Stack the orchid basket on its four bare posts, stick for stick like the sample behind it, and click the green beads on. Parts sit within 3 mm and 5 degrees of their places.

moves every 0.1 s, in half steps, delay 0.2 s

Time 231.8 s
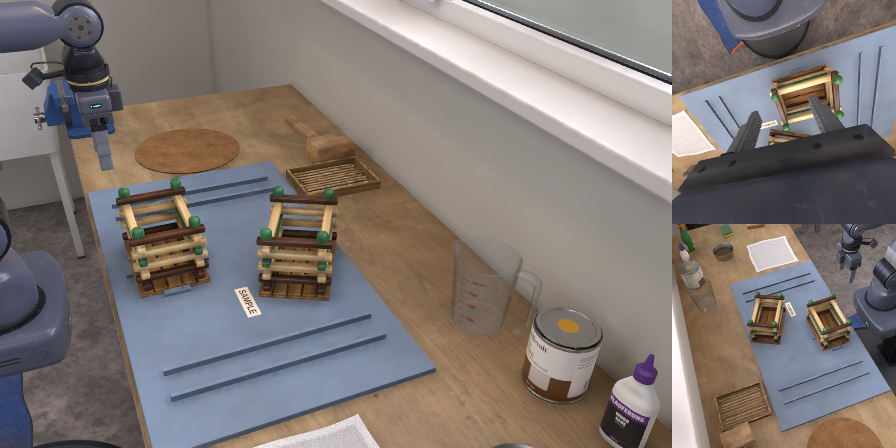C531 R405626505501600500459501591070e328559464

hold
hold
hold
hold
hold
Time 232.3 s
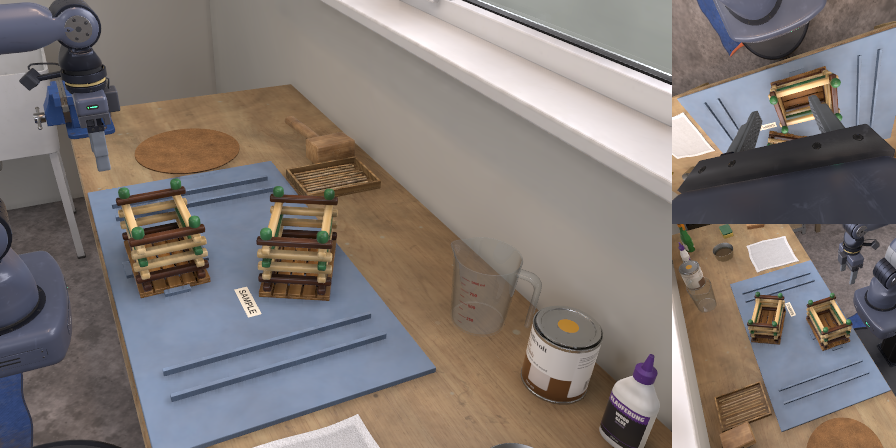C531 R405627505500600500459500591070e328559464

hold
hold
hold
hold
hold
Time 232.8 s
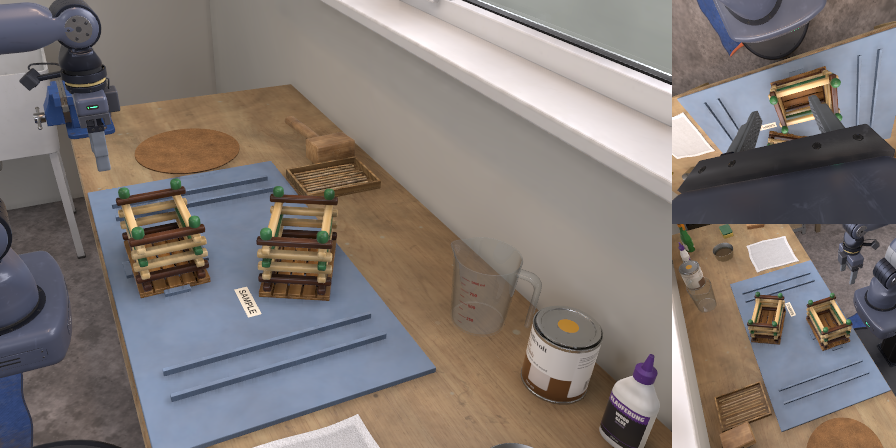C531 R405627505500600500459500591070e328559464

done
